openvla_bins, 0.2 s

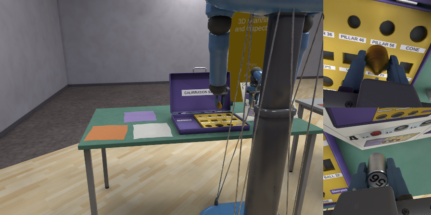R 671 -37 1675, 1 96 29, 99 -5 11, 32. L 427 -24 1687, 1 96 28, 99 -4 12, 37. Base. Camera 594, -1 -96 -29

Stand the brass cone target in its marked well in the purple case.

128 128 128 128 128 128 0 155 129 140 128 127 128 74 128 128 128
